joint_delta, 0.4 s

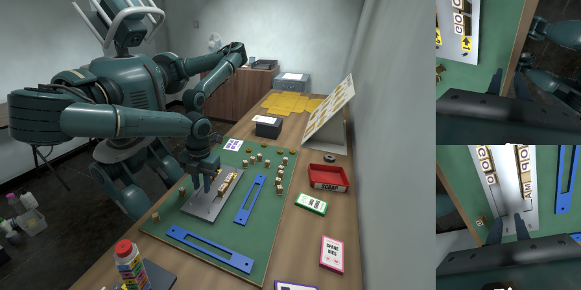R joints 108 40 -118 110 -82 70 -25, 425 -161 75, 0 0 -100, 100 2 0, 26. L joints 106 15 -110 121 -84 69 13, 306 12 78, 0 0 -100, -100 -2 0, 26. Torso joints 339. Base. Camera 697 -571 511, -40 77 -51, 89 45 -2

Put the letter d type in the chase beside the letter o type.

R513646481457494534319500 L455308537259540533483500
